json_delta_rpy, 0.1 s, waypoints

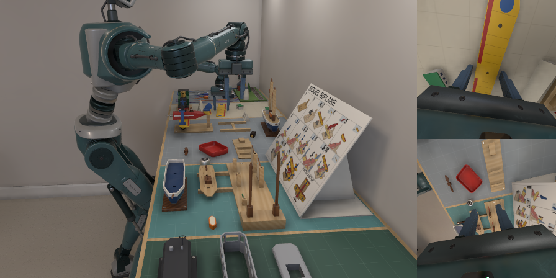R 372 -355 233, -2 1 -100, 95 -30 -3, 40. L 578 261 12, -1 -1 -100, -91 42 0, 60. Base. Camera -113 -1417 500, 32 88 -34, 94 -35 -2

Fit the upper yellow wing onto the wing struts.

{"right": {"position": {"x": -0.6, "y": -0.1, "z": -0.2}}, "left": {"position": {"x": 0.0, "y": 0.0, "z": 1.0}, "rotation": {"roll": 0.5, "pitch": 0.2, "yaw": 0.0}, "grip": 0.48}, "base": {"forward": -0.1, "left": -0.2, "turn_left": 0.1}}
